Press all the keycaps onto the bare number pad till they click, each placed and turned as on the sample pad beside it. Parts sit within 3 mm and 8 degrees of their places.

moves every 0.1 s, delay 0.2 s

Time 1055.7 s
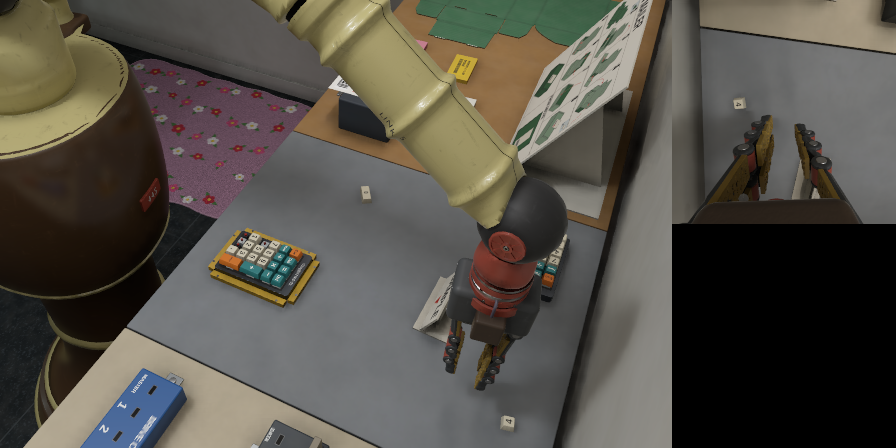C547 R548676346499600501404498528027e469561393

R519519486499498498500
R508516494
R501508499
R498502502
hold
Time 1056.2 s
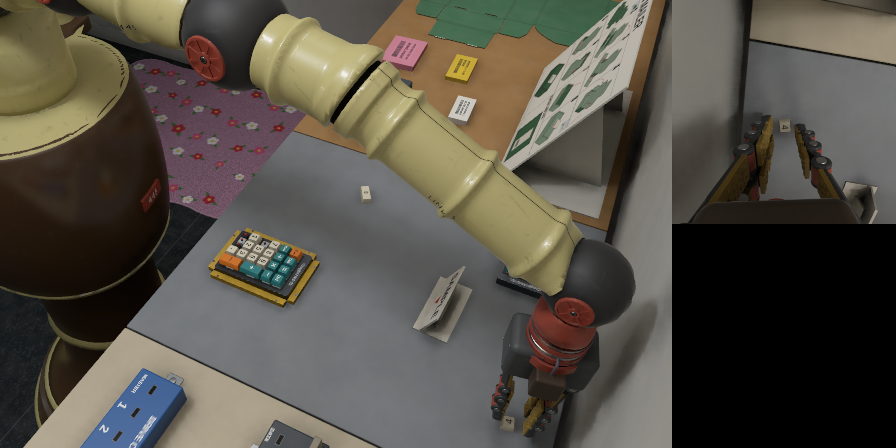C547 R559685337499600501403499525027e473581389

hold
hold
hold
hold
R497497503
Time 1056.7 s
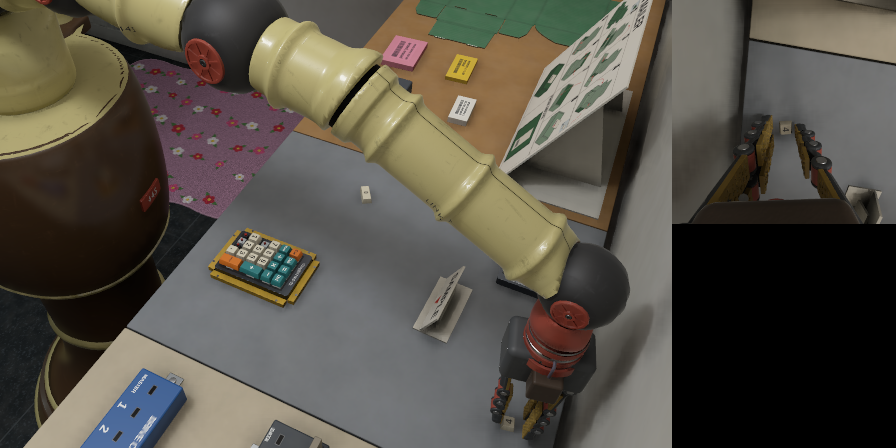C547 R559686337500600500403500525027e473581389

R497497504
hold
Re502521500
hold
hold
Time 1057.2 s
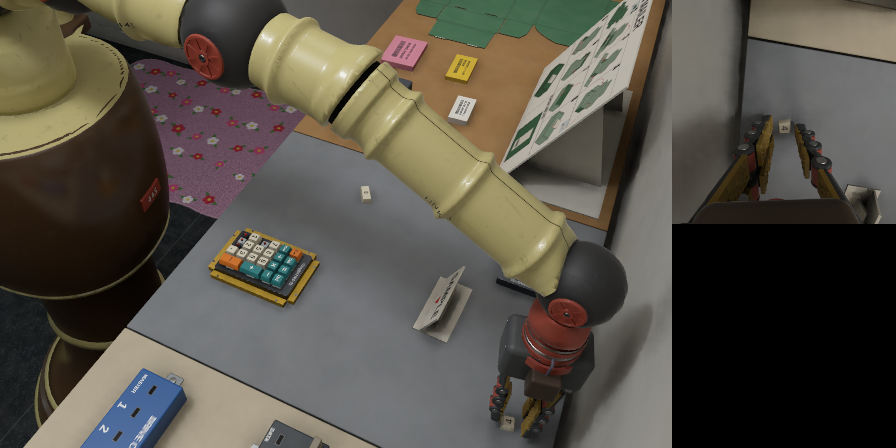C547 R559686338500600500403500525027e473580389

R498499501
R497502502
R497504502
R498504502
R499502501
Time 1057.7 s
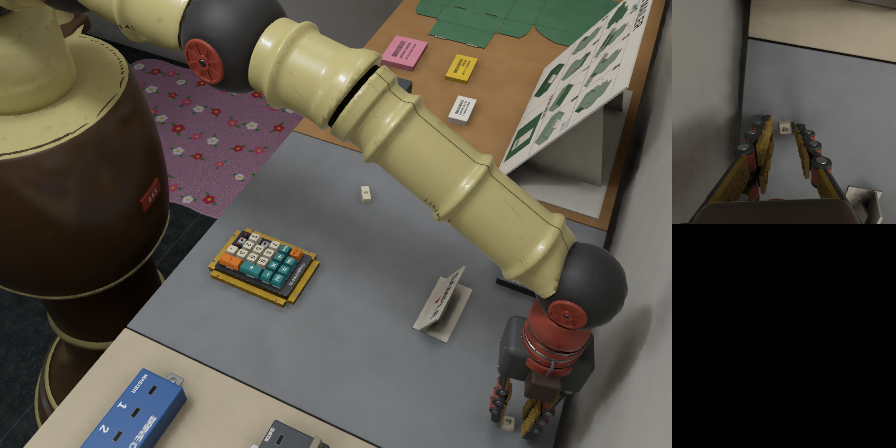C547 R559686338500600500403500525027e473582389

R498501502
hold
R498498502500500500483
hold
hold
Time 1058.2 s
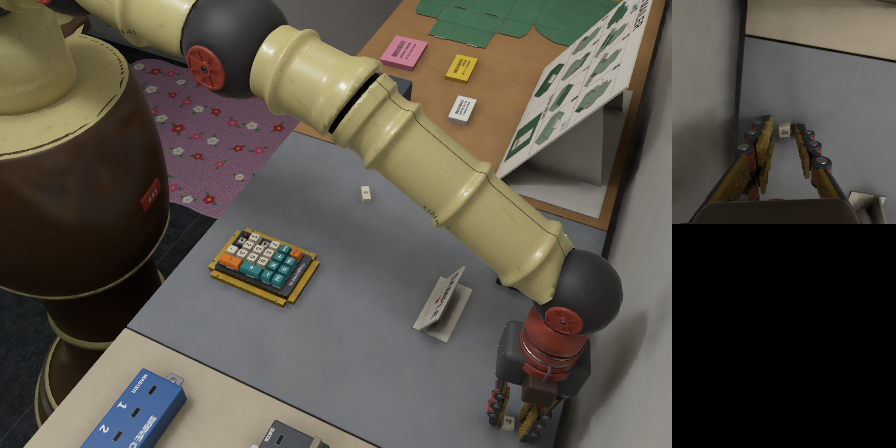C547 R559689338500600500403500525027e473583389

hold
hold
hold
hold
hold
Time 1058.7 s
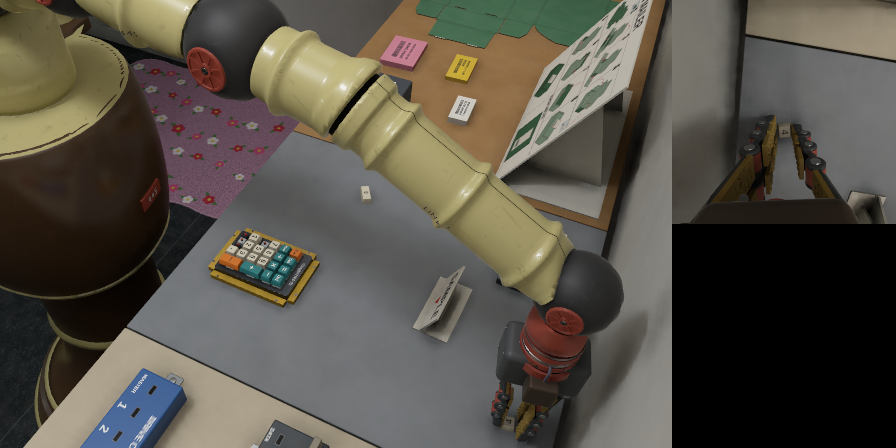C547 R559689338500600500403500525015e473584389

R498498502
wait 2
R497490502499499500500
R495482504499497500500
R488475511500488500500
R478474519501478500500
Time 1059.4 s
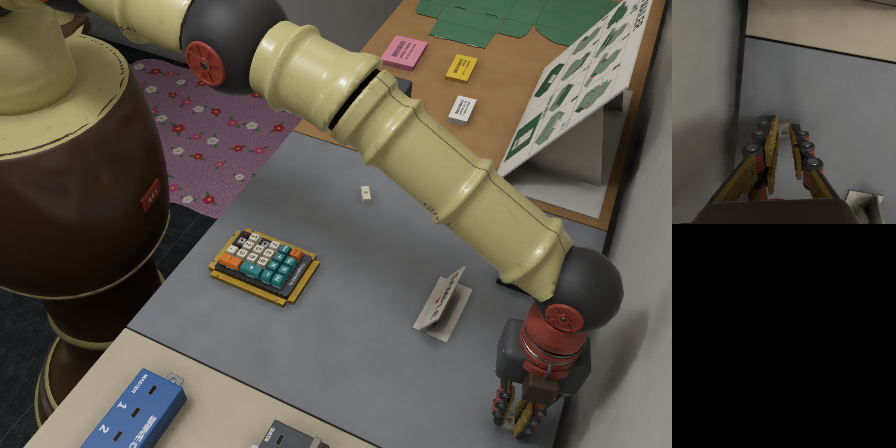C547 R558687338500600500403500524014e473582390

R470475525500471500500
R464479531500466501500
R460484535501462501500
R457489538501458501500
R453493540501456501500
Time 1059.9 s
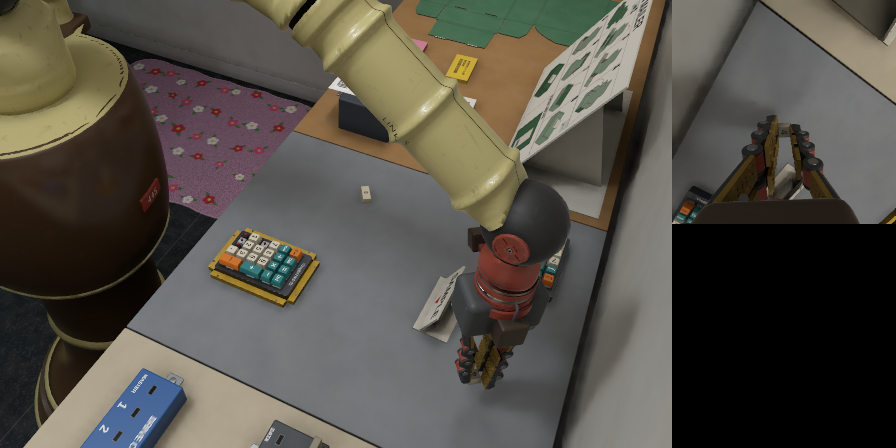C547 R542675352501600499405501467014e464549397

R451496542500455501500
R451497542500454501500
R451498542501454502500
R451498542501455502500
R451499542501455501500
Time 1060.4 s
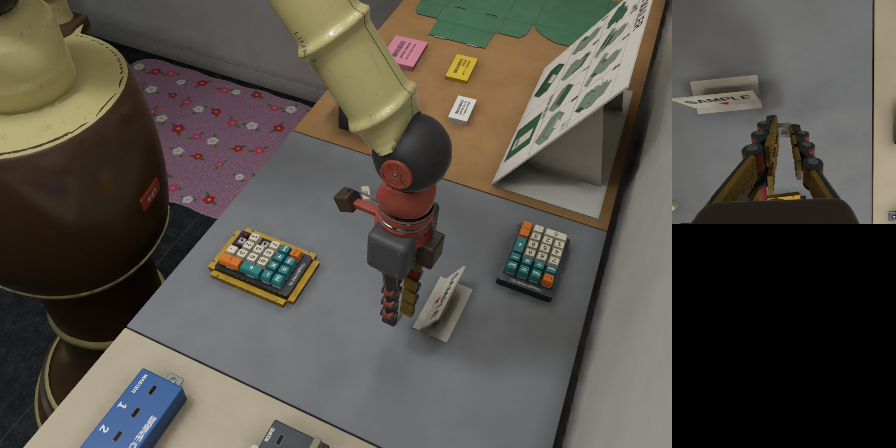C547 R519673372501600499455500411014e453531407

R451499541501454501500
R451499541501454501500
R451500541500455501500
R451503541500455501500
R453506539501456501500
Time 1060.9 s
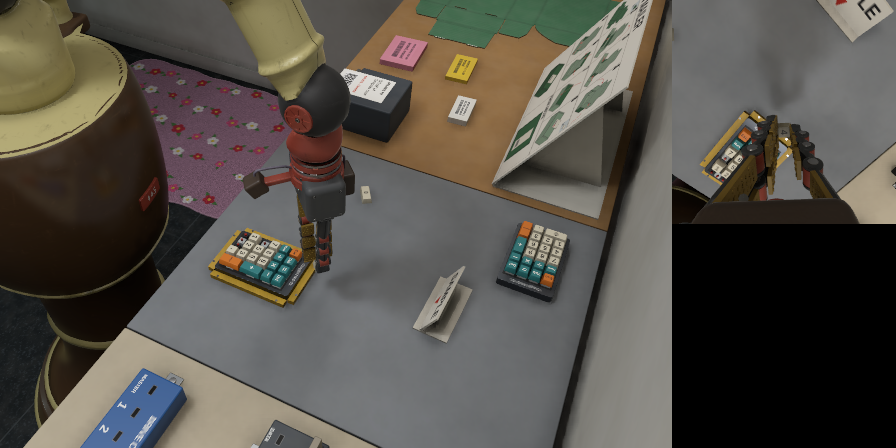C547 R490674397501600499546499411014e438516421

R461508532501460501500
R471510523501468501500
R484511513501482501500
R494509504501494500500
R499504500
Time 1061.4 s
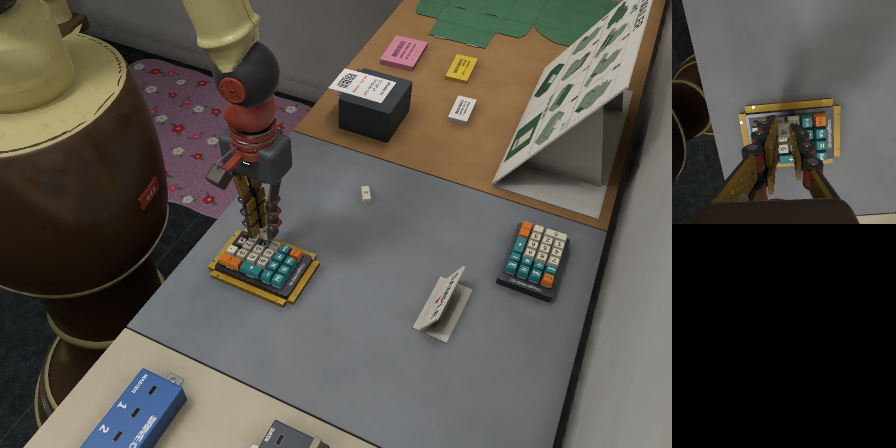C547 R472679413500600500590500456014e433514427

R499500499
hold
hold
hold
hold
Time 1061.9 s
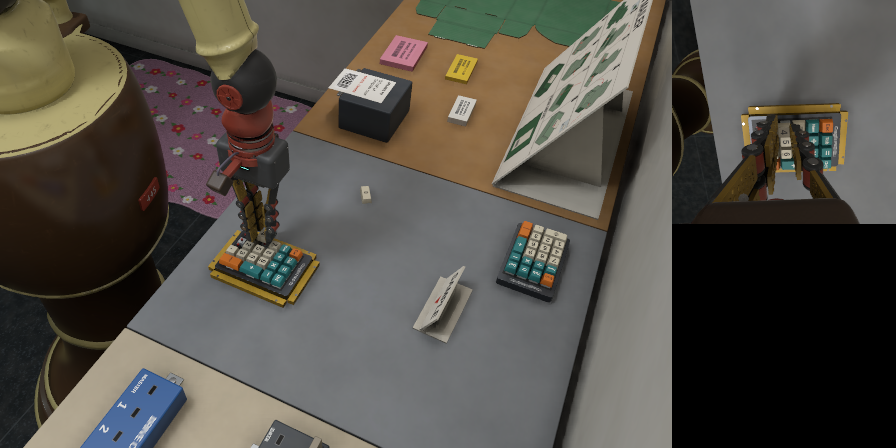C547 R472680413500600500590500457014e434515427

R500499499
R500500498
hold
R499499499
hold
hold
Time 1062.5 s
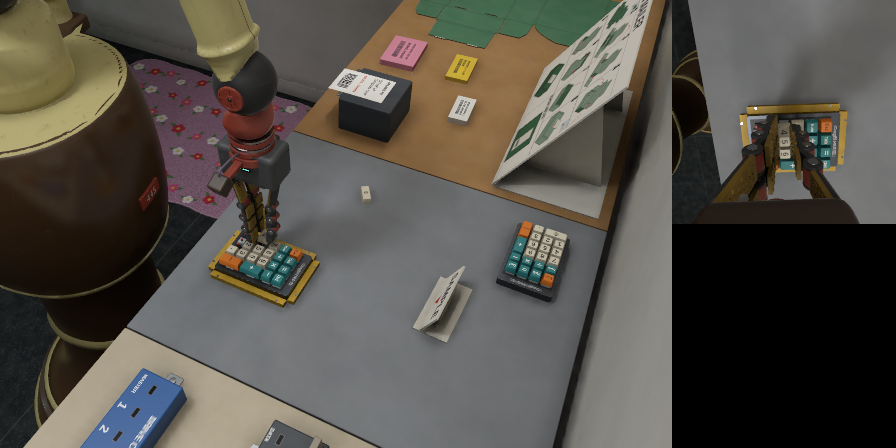C547 R472681412500600500590500457014e434515426

R499501500
R499504500
R499505500
R499503500
R499501500
R499500499500500500510
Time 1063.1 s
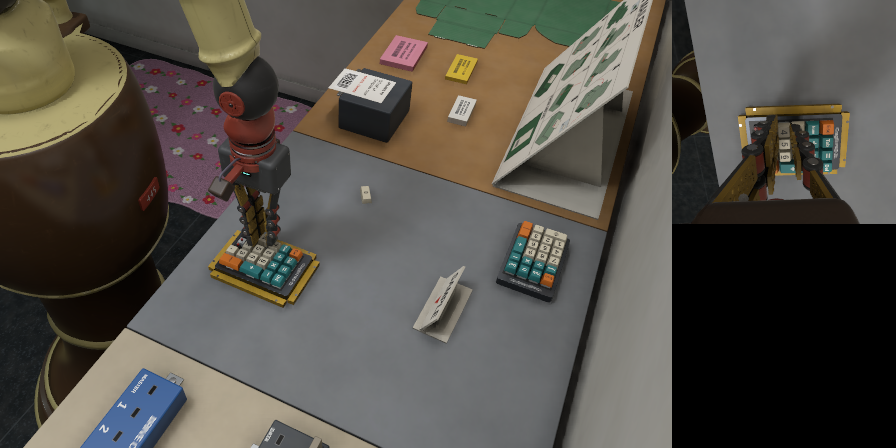C547 R472683413500600500590500457014e436517426

R499500499500500500506
hold
hold
R498500500
R498498500
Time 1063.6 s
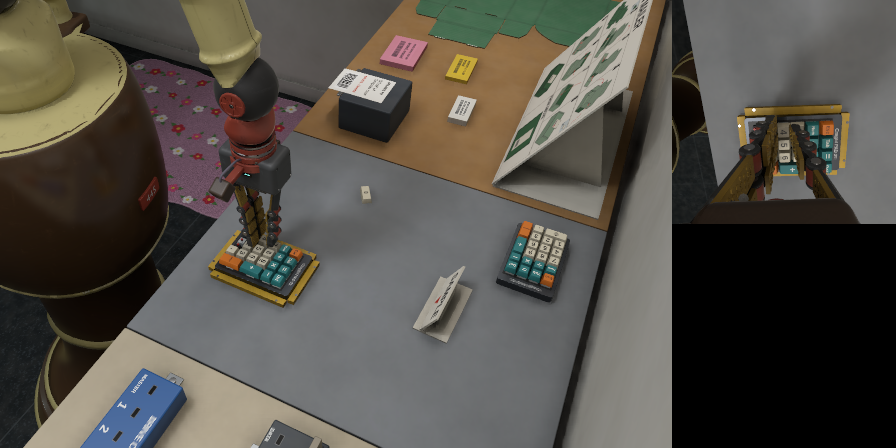C547 R472683412500600500590500457019e436517426

R498496500500500500486
hold
hold
hold
hold
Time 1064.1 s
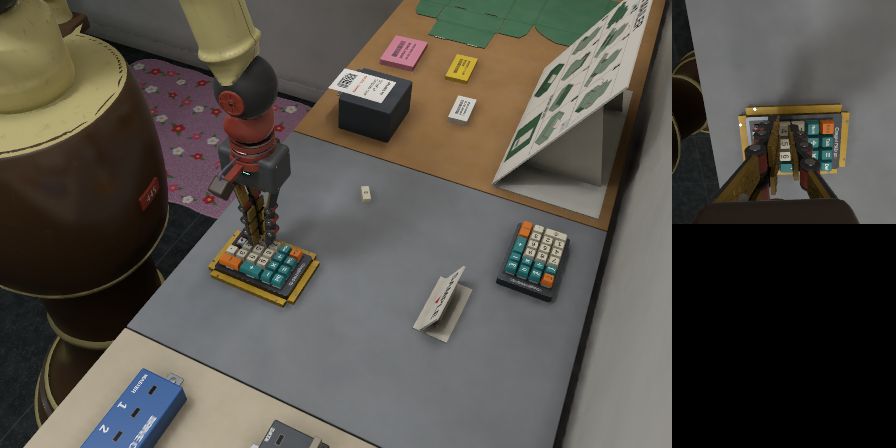C547 R472682413500600500590500457006e436516426

R499502500
R498505500
R498507500
R498508500
R498508500
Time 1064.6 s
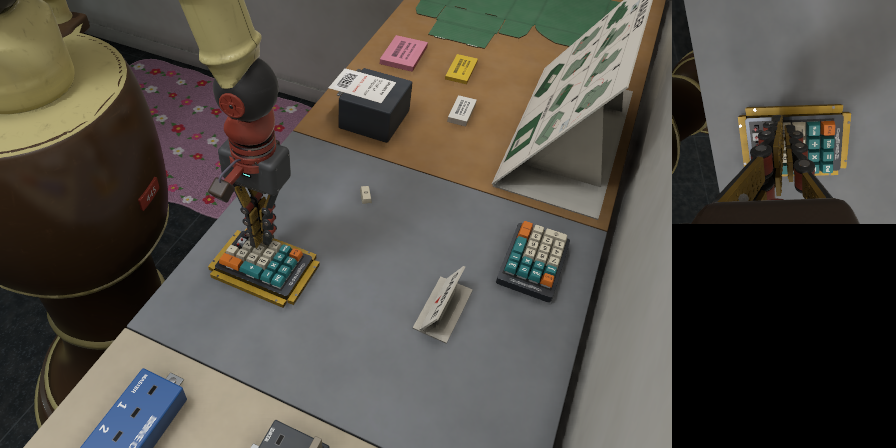C547 R472684413500600500590500457000e437517425

R498507500500500500507
R499501500
R499496499
R499495499
hold
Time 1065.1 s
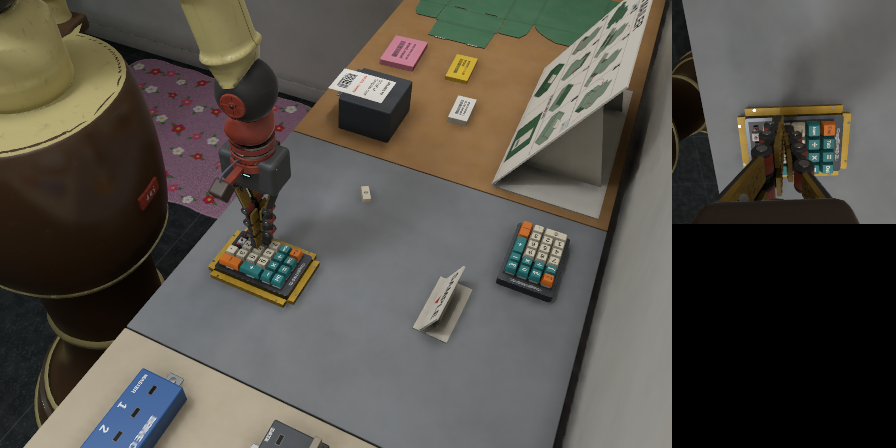C547 R472683412500600500590500457004e437518426

hold
hold
hold
hold
R500492501500500500514
R504485504500499500500
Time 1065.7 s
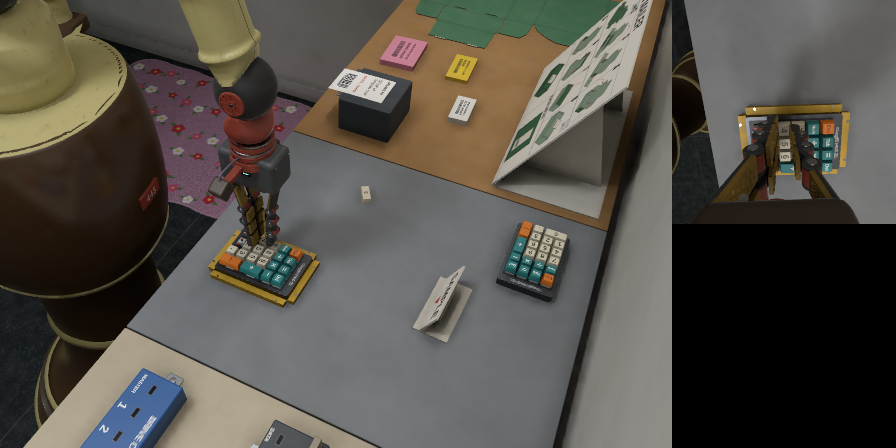C547 R472683412500600500590500457013e436517426

R515482513500495500500
R528484523500490500500
R540487531500487500500
R544492535501485500500
R545497536501485500500
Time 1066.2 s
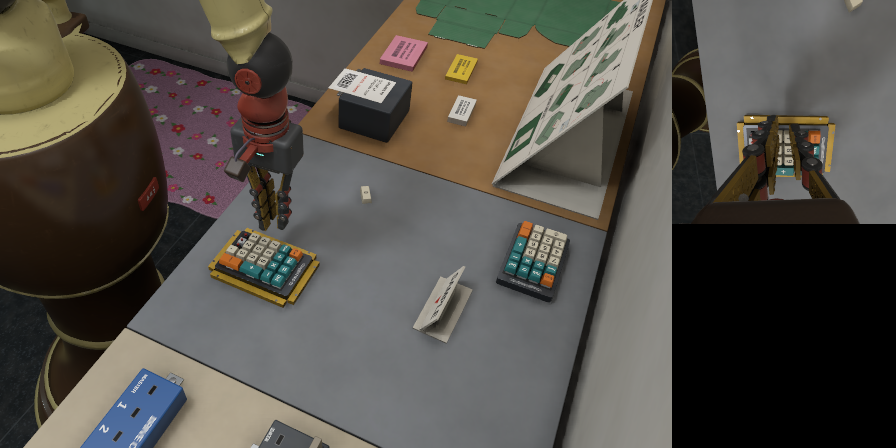C547 R481676420500600499594500466016e437514433

R544501536501485500500
R544506535501484499500
R542512533501485499500
R533517526501487499500
R522520517501489499500
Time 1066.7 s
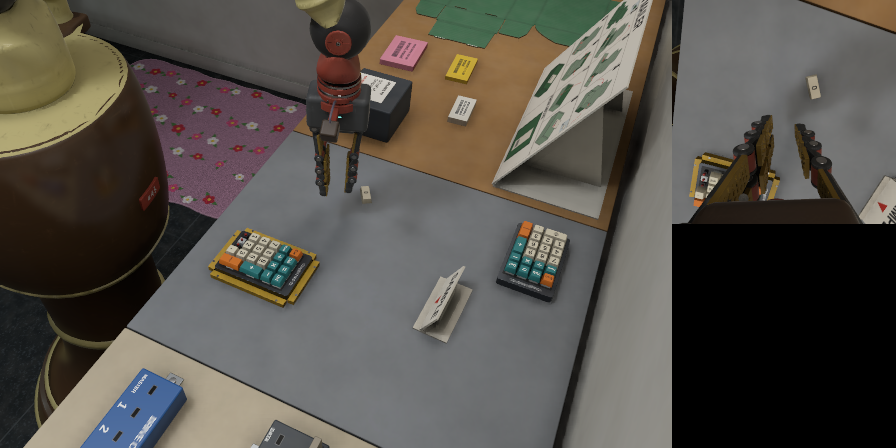C547 R506677439499600499600501494027e451522444

R510517508501493499500
R502511501
R498505499
hold
hold
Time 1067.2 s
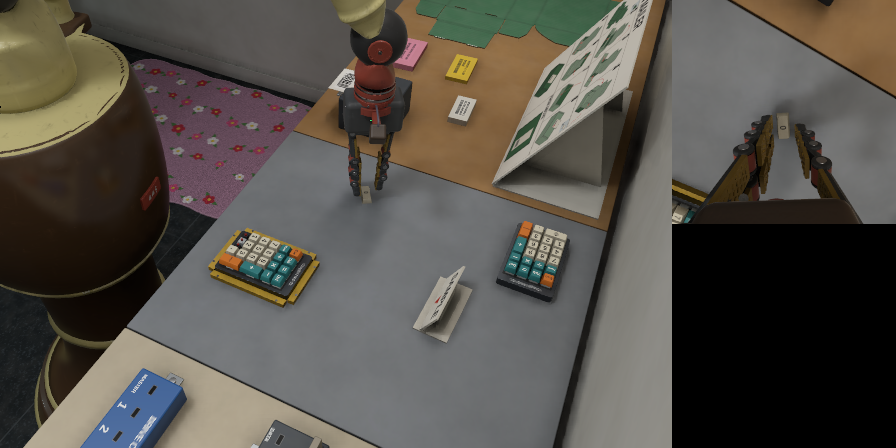C547 R515686446499600500600501508027e457529446

R499502499500499499500
R499505499
R498505499
R499504499
R499503499
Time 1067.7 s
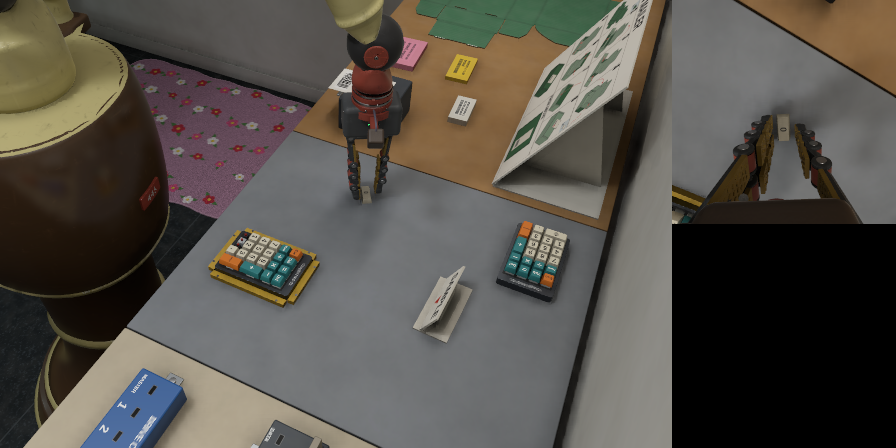C547 R515688446500600500600500509027e458530446

R499501500
R499499500
R498499499500499500483
hold
R499498499
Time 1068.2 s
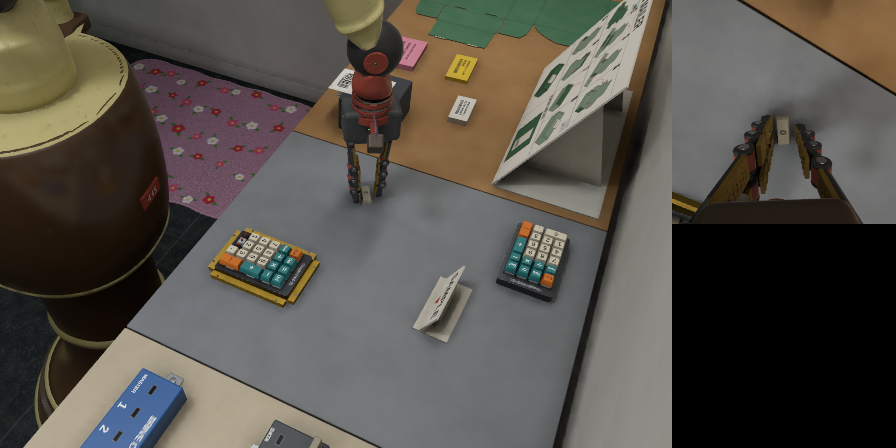C547 R515689446500600500600500509027e459531446

hold
R499498500
hold
hold
hold
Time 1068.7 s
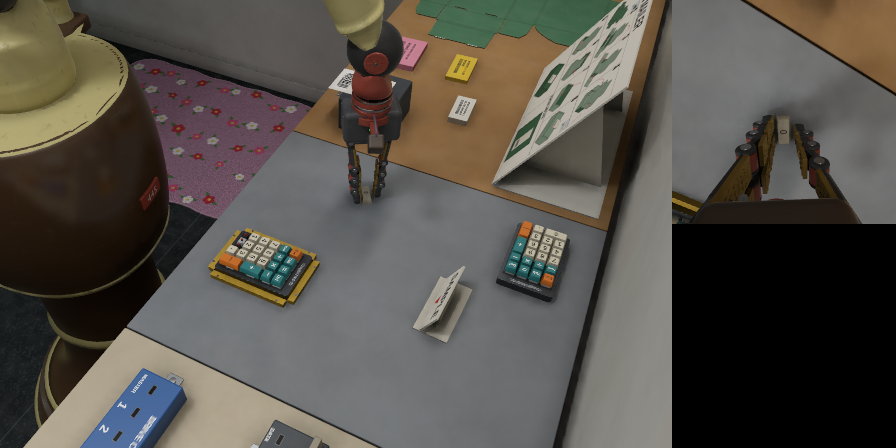C547 R515689446500600500600500509017e459531446

hold
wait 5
R499494499501501500500
R498489499501504500500
R496483497500516500500
R491479495499529500500
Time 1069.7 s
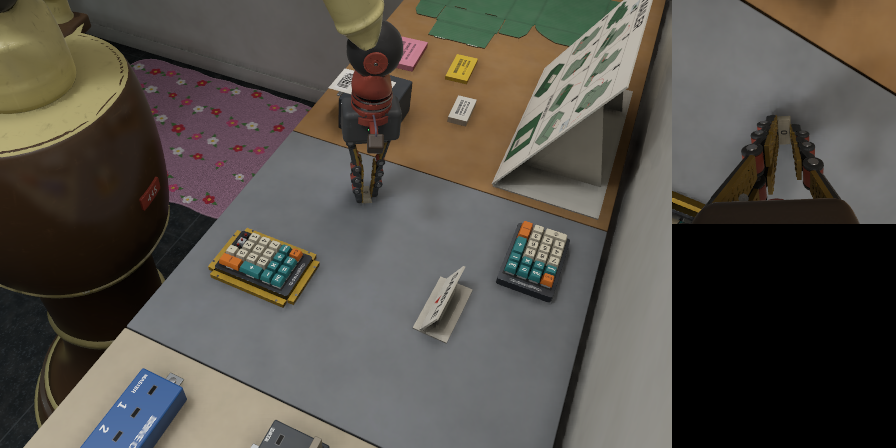C547 R515689446500600500600500509014e458531446

R486478491500538500500
R481480488500543500500
R477483486500545501500
R476486486500546501500
R475490485500546501500
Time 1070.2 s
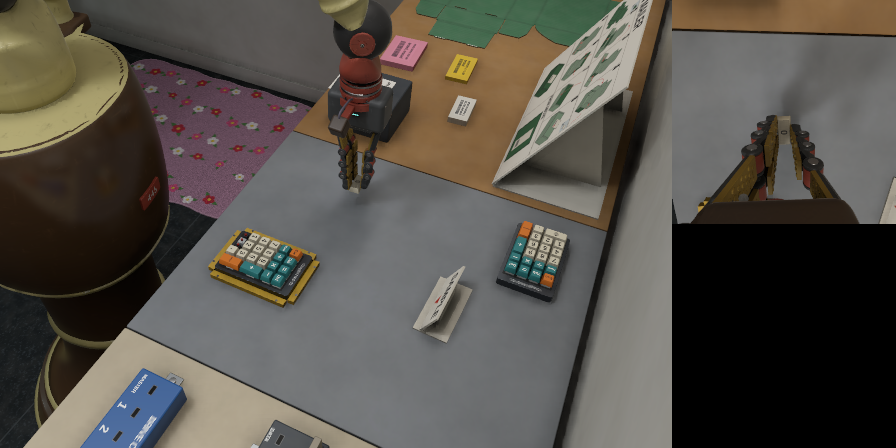C547 R510679443501600500589499455014e451522444

R474492485500546501500
R474493484500546500500
R474494484499546500500
R473496484499546501500
R473498484500546501500
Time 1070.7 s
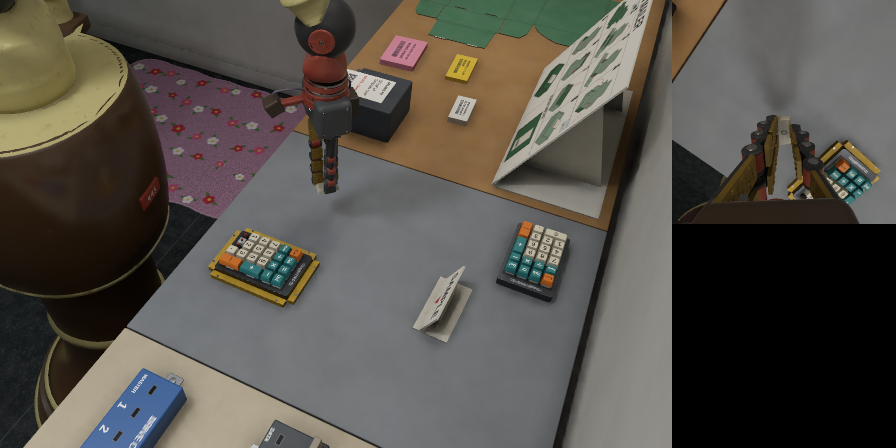C547 R496674435501600500522500403014e442515440

R474499484500546500500
R474499484500546500500
R473500484500546501500
R473501484499546501500
R473502484499545501500
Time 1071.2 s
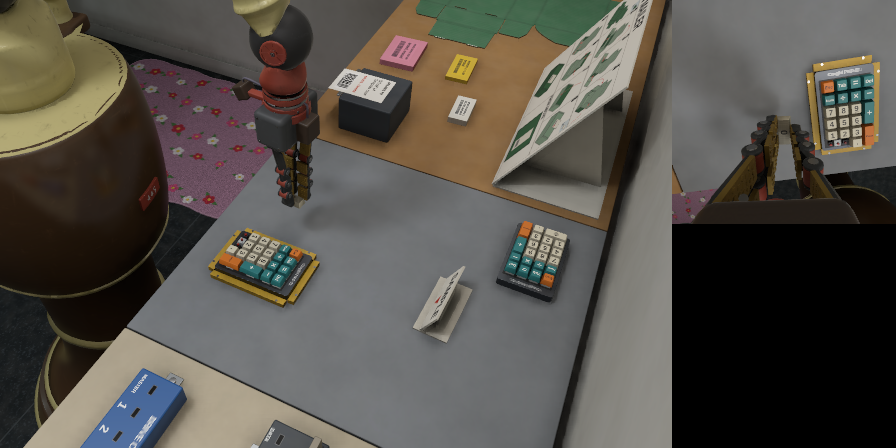C547 R481674425501600500433501426014e434511434

R474502484499545500500
R475504484499546500500
R475506486500545500500
R481509489500541500500
R487510493499533500500
